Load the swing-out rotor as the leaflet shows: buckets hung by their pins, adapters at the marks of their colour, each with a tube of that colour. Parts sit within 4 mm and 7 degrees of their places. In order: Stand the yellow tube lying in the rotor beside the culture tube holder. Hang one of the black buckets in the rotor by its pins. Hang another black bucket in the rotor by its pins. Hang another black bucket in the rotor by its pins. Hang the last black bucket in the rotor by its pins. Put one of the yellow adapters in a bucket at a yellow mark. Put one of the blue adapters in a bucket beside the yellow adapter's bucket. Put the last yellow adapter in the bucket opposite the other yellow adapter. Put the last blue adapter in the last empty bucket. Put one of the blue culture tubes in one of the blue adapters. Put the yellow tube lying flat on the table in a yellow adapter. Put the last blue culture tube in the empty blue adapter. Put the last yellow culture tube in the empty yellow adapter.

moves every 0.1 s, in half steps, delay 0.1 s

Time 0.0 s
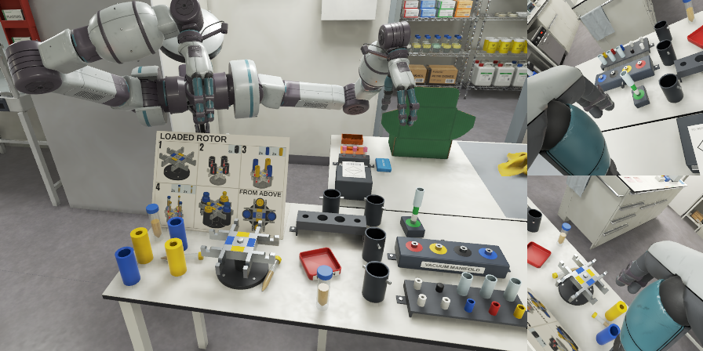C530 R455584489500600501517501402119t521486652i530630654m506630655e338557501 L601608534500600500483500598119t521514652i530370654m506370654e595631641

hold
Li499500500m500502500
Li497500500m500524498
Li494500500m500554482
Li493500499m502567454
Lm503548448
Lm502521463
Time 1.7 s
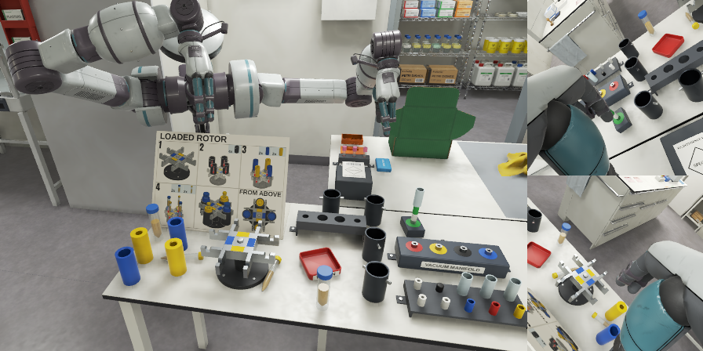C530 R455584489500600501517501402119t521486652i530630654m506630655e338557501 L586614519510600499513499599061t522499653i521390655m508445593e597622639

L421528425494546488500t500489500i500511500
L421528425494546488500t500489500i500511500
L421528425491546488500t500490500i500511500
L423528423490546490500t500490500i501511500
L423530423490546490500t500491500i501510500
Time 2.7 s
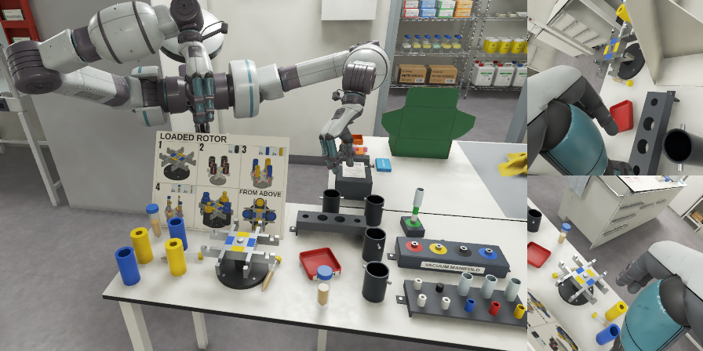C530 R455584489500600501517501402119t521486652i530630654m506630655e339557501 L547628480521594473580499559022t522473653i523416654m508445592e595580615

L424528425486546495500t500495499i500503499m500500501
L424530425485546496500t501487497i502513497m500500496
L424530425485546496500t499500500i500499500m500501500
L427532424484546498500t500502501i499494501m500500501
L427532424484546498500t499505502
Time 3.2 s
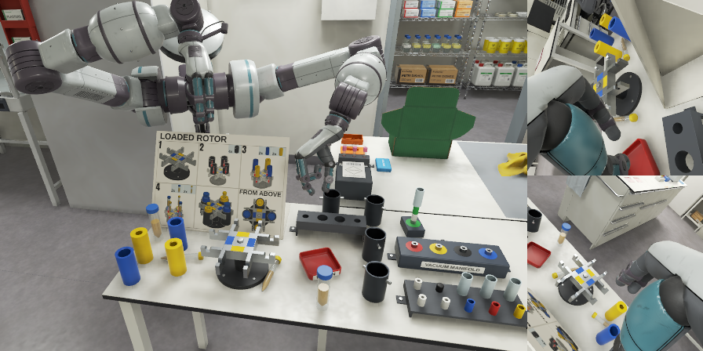C530 R455584489500600501517501402119t521486652i530630654m506630655e339557501 L527635460511589456597499523012t522466652i524421654m509446591e589573592

L429542428483546499500
L434552432484548501500
L445570440483550502500
L454582448483550502500
L466588459485544503500
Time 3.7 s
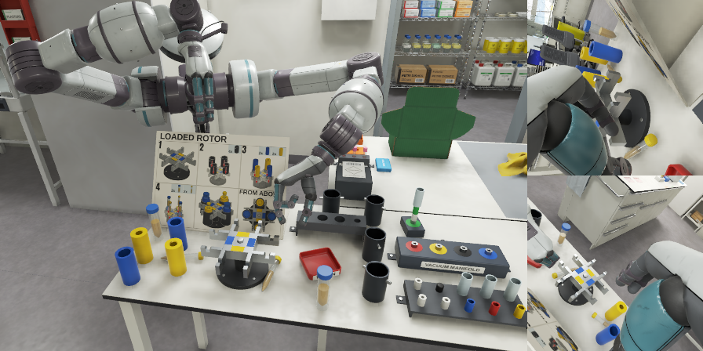C530 R454584489500600501517501402119t521486652i530630654m506630655e339557501 L510648443489582444598500481019t521469654i523415654m509445593e583583568

L473580469488538503500
L482566481490530503500
L489548489493520502500
L495528494496512502500
hold
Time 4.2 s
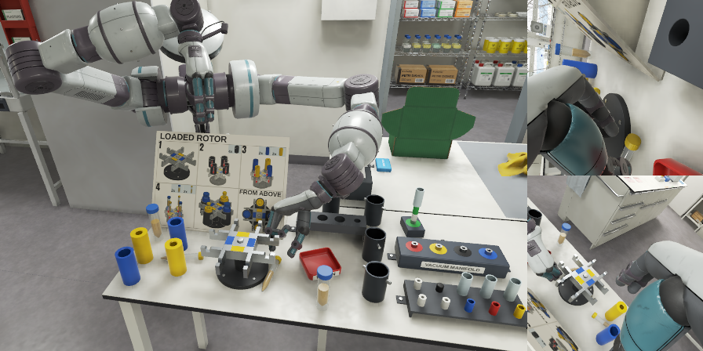C530 R455584489500600501517501402119t521486652i530630654m506630655e338557501 L503665437471577443589500455019t521469654i523415654m509445593e578599555

hold
hold
L499500502
L492506504
L486514505
L487526500500498500500
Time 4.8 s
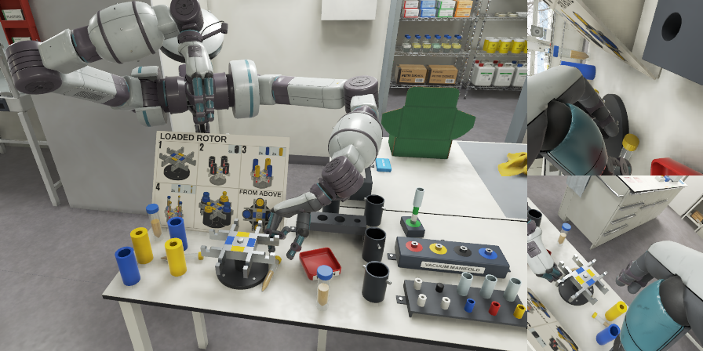C530 R455584489500600501517501402119t521486652i530630654m506630655e338557501 L502666437470576443589500454019t521469654i523415654m509445593e578600554

L492532494
L496530495
L496520495
L498510499
Lt500496500
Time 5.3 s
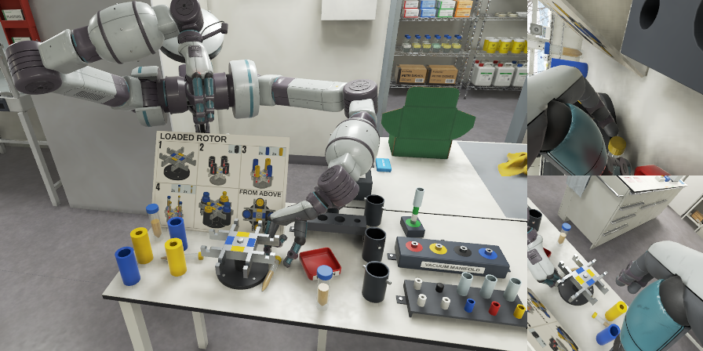C530 R455584489500600501517501402119t521486652i530630654m506630655e338557501 L501672436470576442589500454018t521469654i523416654m509445593e577603553

L500506497t500493500i500503501
hold
Lt500494500i500503501
Lt500495500i501506500
Lt500495500i501507500
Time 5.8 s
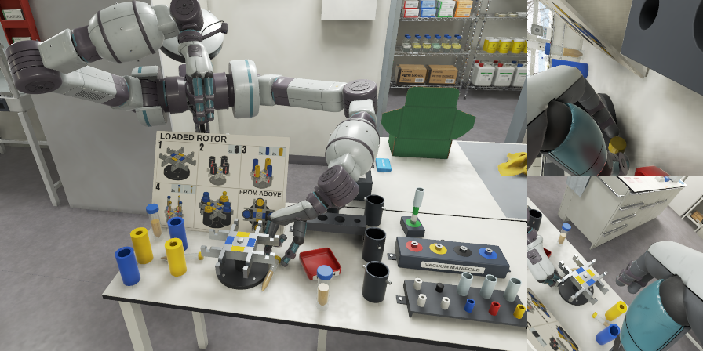C530 R455584489500600501517501402119t521486652i530630654m506630655e338557501 L501671436470576442589500454009t521462654i523418655m509445593e577603553

Lt500495500i501508500
Lt500499499i501504499
Lt501493498i502509497m500500499
Lt501487496i502515495m500501496
Lt501483495i503520494
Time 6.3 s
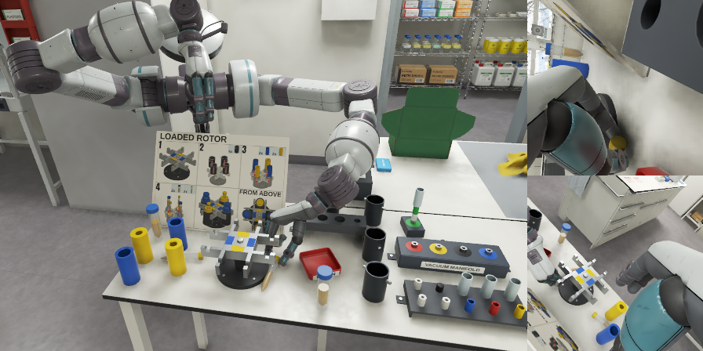C530 R454584489500600501517501402119t521486652i530630654m506630655e338557501 L500671436470576442589501454006t521459653i523420656m509445593e577603552

Lm500500496
Lm500500496
Lm500500496
Lt502484495m500500496
L503506500
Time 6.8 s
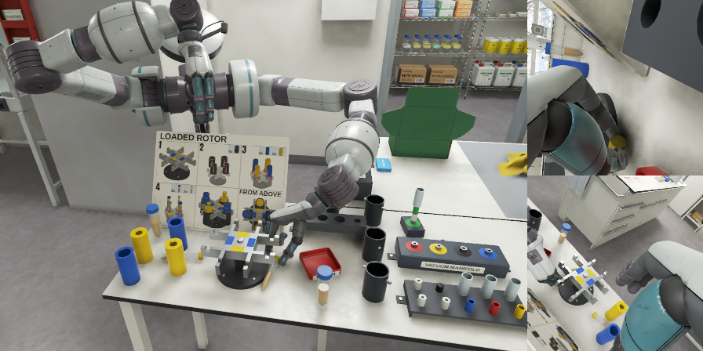C530 R454584489500600501517501402119t521486652i530630654m506630655e338557501 L500671436470576442589501454003t521457653i523421655m509446586e577603552

L504496501m500500496
L508484503
L514476508t502487496i503515496m500500496
L521474516t501492497i501510497m500499497
L532478524t501493498i501509498
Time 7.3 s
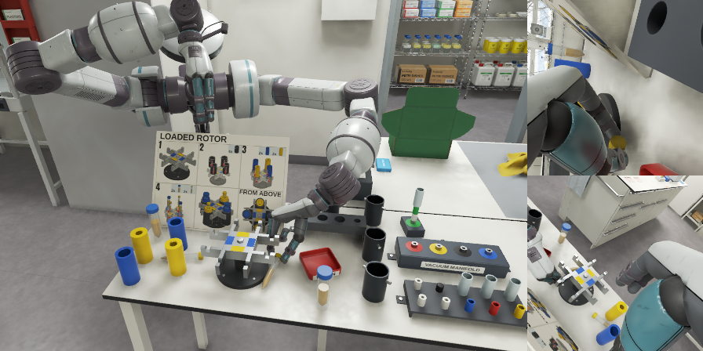C530 R455584488500600501517501402119t521486652i530630654m506630655e339557501 L502669437471576442589500455004t521458653i523422655m509446581e578602554

L540482530m500499499
L543484533i501508498
L541484532
L535470527
L527456518
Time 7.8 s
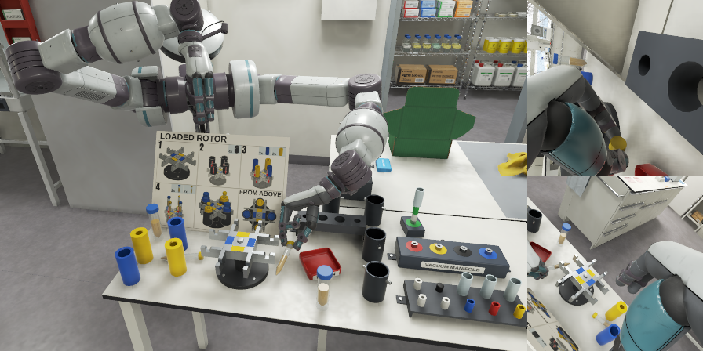C530 R455584489500600501518501402119t521486652i530630654m506630655e338557501 L511664444471576442589500455005t521459653i523422655m509444579e584600563

L513436510t502490498
L502424504t502491498
L498420499
L498430499
L500448500
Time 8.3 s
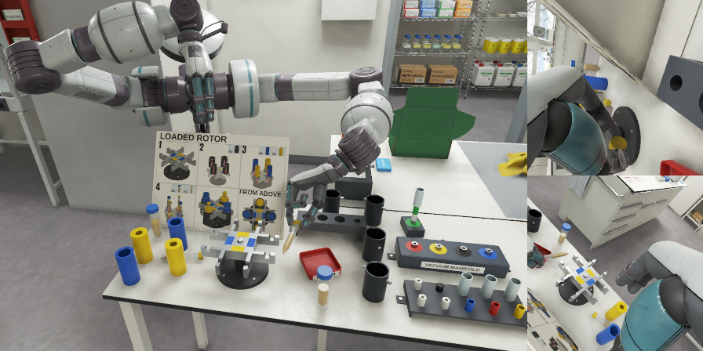C530 R455584489500600501517501402119t521486652i530630654m506630655e338557501 L515648447471576442589500454005t521459654i523422655m509444579e585594568

L500464500
L500482500
hold
hold
hold
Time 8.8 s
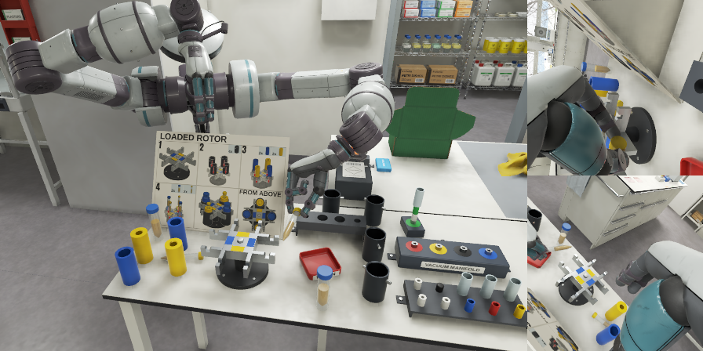C530 R455584489500600501517501402119t521486652i530630654m506630655e338557501 L515640447471576442589500454005t521459654i523422655m509444579e585591568

L500492500508490499500
L499484502516478495500
L496474502526466492500t501490497e489448501
L496472505532458491500t502491497
L498470506535454494500t502490497
L500474507537452498500t502489497i502511497
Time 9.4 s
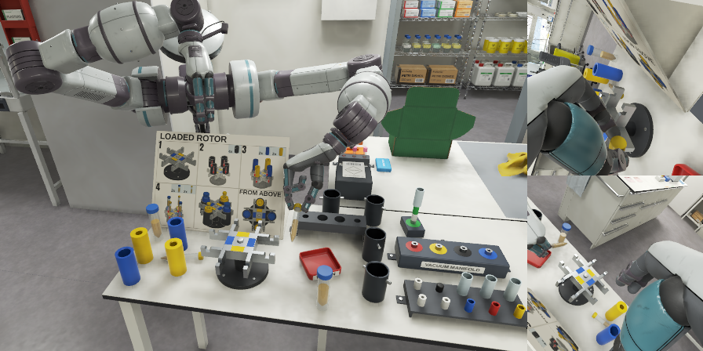C530 R455584489500600501517501402119t521486652i530630654m506630655e339557501 L515636448486586451597501475005t522459653i523422655m509444579e583582568

L503478510537452501500t502487497i502512497
L506478509536452505500t502486496i502514496
L506480509535452507500t502484495i502515495
L507484510534452511500t502483495i502517495
L507486513535452514500t502485496i502514496
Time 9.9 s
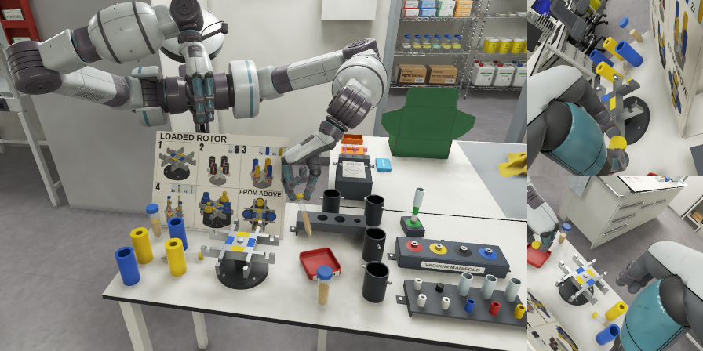C530 R455584489500600501517501402119t521486652i530630654m506630655e339557501 L516631451500598480598504518005t522458653i523422655m509444579e579570567

L511488516532452517500t502487496i502513496
L512490517530452520500t502485496i502514496
L514494521529452522500t503484495i503516495
L515496524526452525500t503483494i503517495
L516500525524452528500e530522546
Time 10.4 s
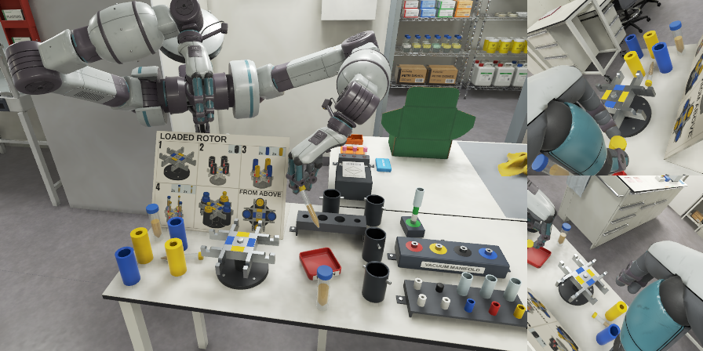C530 R455584489500600501517501402119t521486652i530630654m506630655e338557501 L518628456487599507581507559004t522458653i523422655m509444579e579566572

L517502528521454531500e536532552
L519504527520454533500e535530562
L520504530517452533500e535530570
L519502532512452534500
L516504532510456533500
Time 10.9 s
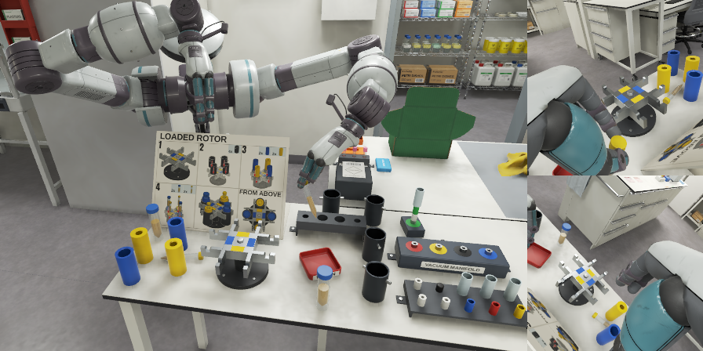C530 R455584489500600501518501402119t521486652i530630654m506630655e338557501 L521628463457589514547509588004t522458653i524422655m509444579e587573586

L514502528507460530500
L510504523503468525500
L507504518501476518500t502488497i501512497
L504502511500484513500t502490497i501510497
L502500507501490508500t502492498i501508498
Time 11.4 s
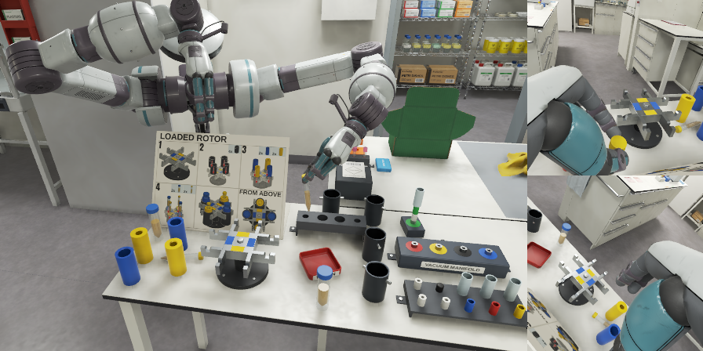C530 R455584489500600501517501402119t521486652i530630654m506630655e338557501 L523628470433574500512511599005t522458653i524422655m509444579e594582605

Li501508498
hold
hold
L503508500502500504500
L504516498502500507500
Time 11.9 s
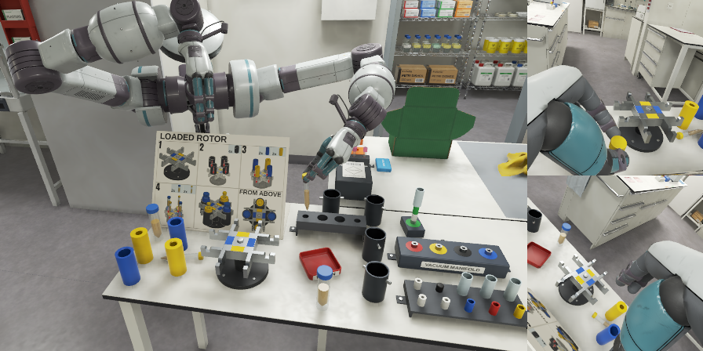C530 R455584489500600501517501402119t521486652i530630654m506630655e338557501 L523628470431572498509511599005t522459653i523422655m509444579e595582606

L505520496504500508500
L505520496504500508500
L504522498
L500526500
L500530500
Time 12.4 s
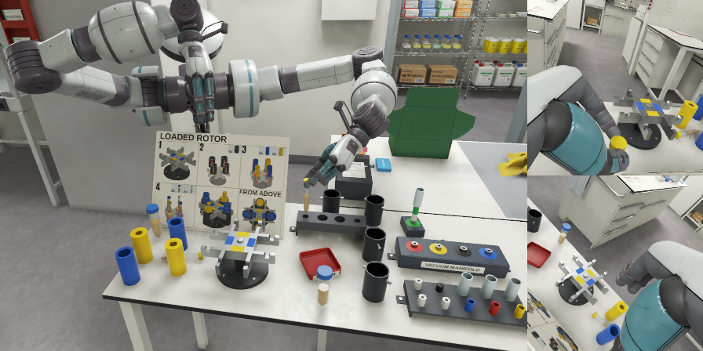C530 R455584489500600501517501402119t521486652i530630654m506630655e338557501 L524632470427568500508509599005t522459653i523422655m509444579e595585604

L500534500
L500536500
L500534500e504524498
L500534500e504524498
L500534500e502518497
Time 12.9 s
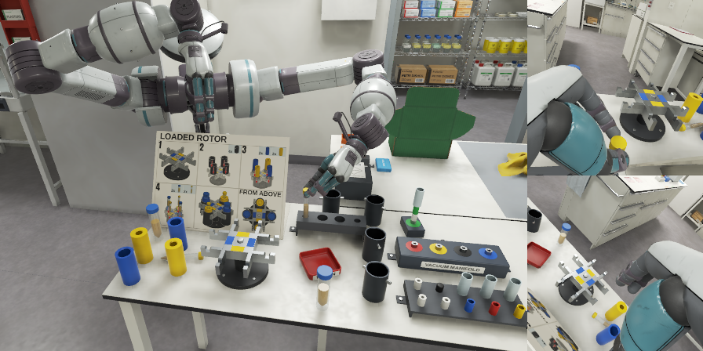C530 R455584489500600501517501402119t521486652i530630654m506630655e338557501 L524641470427568500508509599005t522459653i523422655m509444579e596589603

L498528499e501508496
L499524502e501510496
L500512500
hold
L500502500i501509498
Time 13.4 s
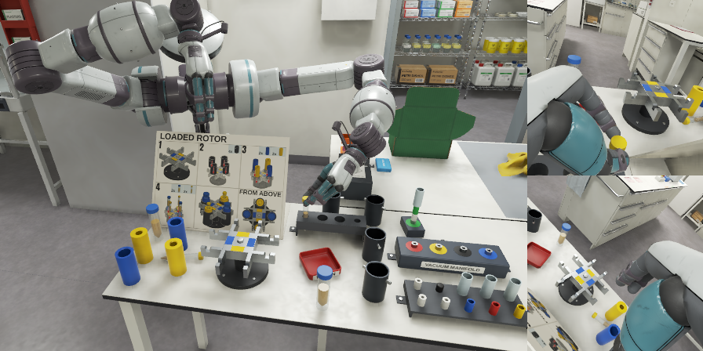C530 R455584489500600501517501402119t521486652i530630654m506630655e338557501 L524647470427568500508509599005t523459653i523422655m509444579e596592603

Lt501489497i502511497
Lt500491498i501509498
Lt500497499i500503499
Lt500501500i500499500
Li500499500
Lt500501500i500499500
Lt500501500i500499500
Lt500503500i499497500
